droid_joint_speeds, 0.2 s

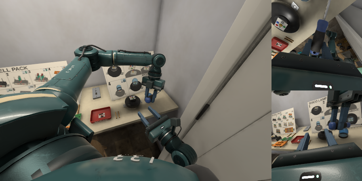R joints 6 8 -50 119 35 -28 -21, 345 154 140, 41 91 0, 91 -41 0, 50. L joints 95 39 -99 91 110 -93 -132, 445 179 127, -30 -6 -95, -3 -100 8, 32. Torso joints 405. Base. Head 33 40. Camera 100 47 493, 64 42 -64, 55 -83 0

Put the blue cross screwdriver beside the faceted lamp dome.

[0.00, 0.00, 0.00, -0.01, 0.00, 0.00, 0.00, 0.55, -0.24, -0.32, -0.17, -0.23, -0.81, 0.27, -1.52, 1.00, 0.002, 0.000, 0.000, 0.00, 0.00, 0.00]
